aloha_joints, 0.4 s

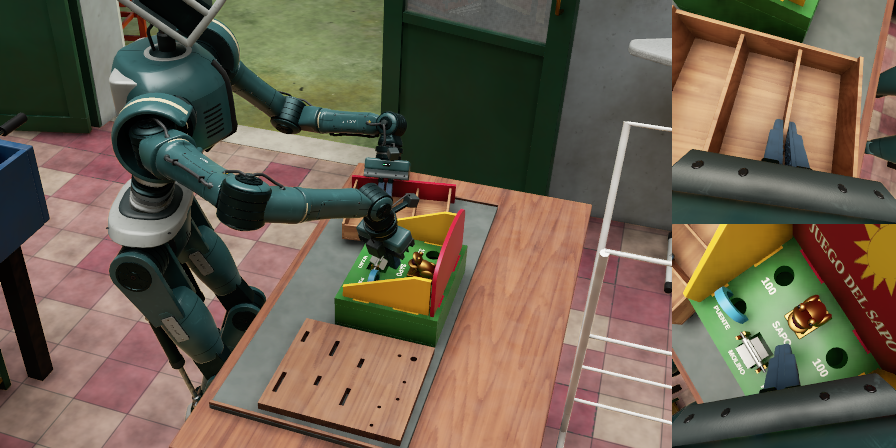R joints 97 49 -115 94 -81 48 -15, 532 -213 925, 22 30 -93, 81 -58 0, 0. L joints 37 22 -33 79 -113 90 -68, 501 108 852, -6 -54 -84, -99 11 0, 5. Torso joints 430. Base. Camera 523 -1678 2034, -7 82 -57, 100 8 0
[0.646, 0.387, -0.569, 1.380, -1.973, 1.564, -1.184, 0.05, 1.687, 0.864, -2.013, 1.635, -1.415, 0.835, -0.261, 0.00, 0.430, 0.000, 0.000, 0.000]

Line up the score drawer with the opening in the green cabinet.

[0.306, 0.483, -0.488, 1.901, -2.183, 1.455, -0.652, 0.00, 1.687, 0.864, -2.014, 1.636, -1.416, 0.834, -0.261, 0.01, 0.430, 0.000, 0.000, 0.000]
